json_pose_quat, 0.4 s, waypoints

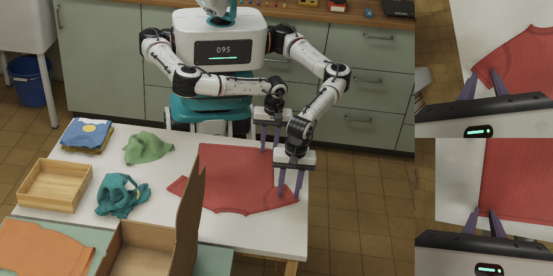R 336 147 14, 0 0 -100, -23 -97 0, 30. L 572 157 15, 1 0 -100, -23 -97 0, 40. Base. Camera 1820 -330 1184, -79 14 -59, 14 99 3
{"right": {"position": [0.336, 0.147, 0.014], "rotation": [0.001, -0.993, 0.117, 0.001], "gripper": 0.030}, "left": {"position": [0.572, 0.157, 0.015], "rotation": [0.001, 0.993, -0.117, 0.003], "gripper": 0.040}, "base": [0.000, 0.000, 0.000]}

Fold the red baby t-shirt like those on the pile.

{"right": {"position": [0.336, 0.144, 0.012], "rotation": [0.002, -0.993, 0.117, 0.002], "gripper": 0.022}, "left": {"position": [0.572, 0.153, 0.013], "rotation": [0.000, 0.993, -0.115, 0.001], "gripper": 0.024}}
